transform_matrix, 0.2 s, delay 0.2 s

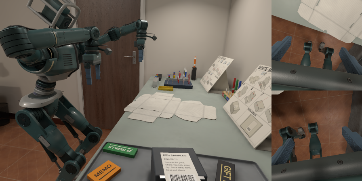R 346 -232 1000, 0 0 -100, 0 -100 0, 110. L 545 109 1071, 0 0 -100, 0 -100 0, 110. Base. Camera 634 -997 1165, -11 96 -27, 99 11 1
right matrix: 1.000 0.000 0.001 0.346 0.000 -1.000 0.000 -0.232 0.001 0.000 -1.000 1.000; gripper: 0.110
left matrix: 1.000 0.000 -0.001 0.545 0.000 -1.000 0.000 0.109 -0.001 0.000 -1.000 1.071; gripper: 0.110
base: 0.000 0.000 0.000

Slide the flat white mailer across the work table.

right matrix: 1.000 0.000 0.000 0.346 0.000 -1.000 0.000 -0.233 0.000 0.000 -1.000 1.000
left matrix: 1.000 0.000 0.000 0.544 0.000 -1.000 0.000 0.109 0.000 0.000 -1.000 1.072
base: 0.043 0.031 -0.109
